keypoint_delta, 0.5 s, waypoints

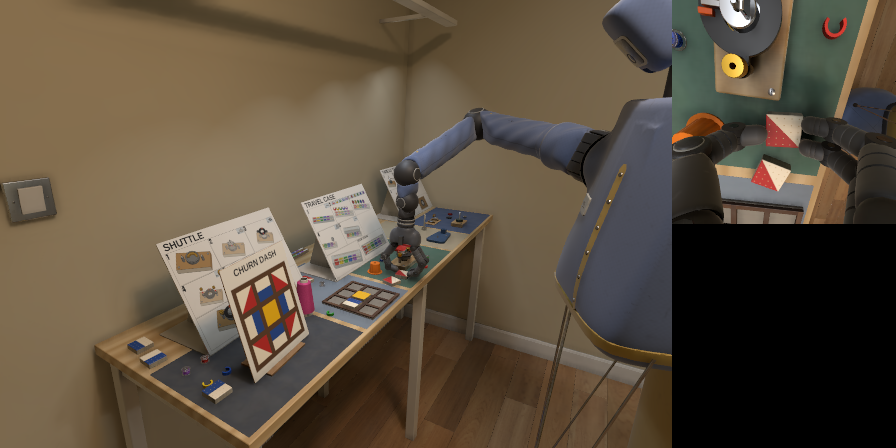R 238 567 1283, -1 100 0, 87 1 -49, 38, tips 0 -31 159, 15 29 160, -15 29 160. Base. Camera 579, 0 29 96, 100 0 0

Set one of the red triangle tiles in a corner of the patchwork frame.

R499485498513499492485499507t500504498i500498499m500498499 B500500500
